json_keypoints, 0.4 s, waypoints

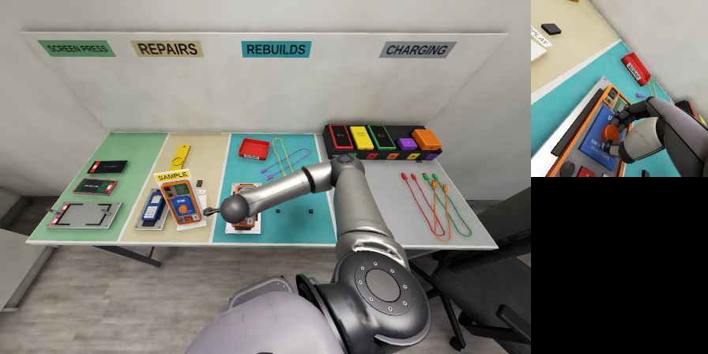R 412 -55 41, 0 2 -100, 86 -51 -1, 19, tips 13 21 104, 21 53 105, 6 53 105, -9 36 47. Base. Head -21 55. Camera 119 -27 626, 54 -20 -82, -35 -94 0
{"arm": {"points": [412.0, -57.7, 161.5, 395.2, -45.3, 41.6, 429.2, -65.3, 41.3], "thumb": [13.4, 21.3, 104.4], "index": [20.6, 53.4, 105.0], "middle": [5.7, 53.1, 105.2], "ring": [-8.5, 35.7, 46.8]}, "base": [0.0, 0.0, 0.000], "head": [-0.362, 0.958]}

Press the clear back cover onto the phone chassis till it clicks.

{"arm": {"points": [411.8, -57.4, 159.9, 393.0, -43.6, 40.1, 431.3, -66.2, 39.7], "thumb": [13.2, 18.1, 104.6], "index": [20.7, 56.5, 105.2], "middle": [5.3, 56.4, 105.3], "ring": [-8.5, 35.8, 46.8]}, "base": [0.0, 0.1, 0.000]}
